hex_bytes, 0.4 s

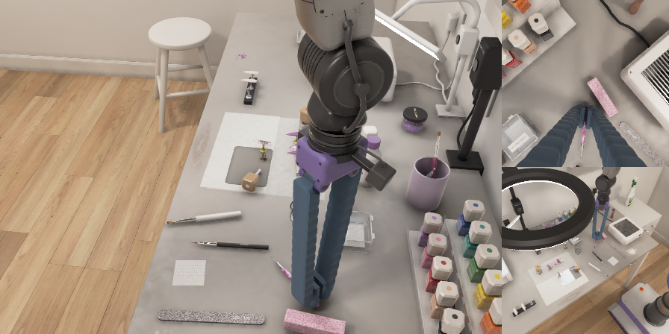R 100 684 483, 0 100 0, -82 -1 -58, 0. Camera 720, 0 66 75, 100 0 0

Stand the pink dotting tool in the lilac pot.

81980D806800800800F3D
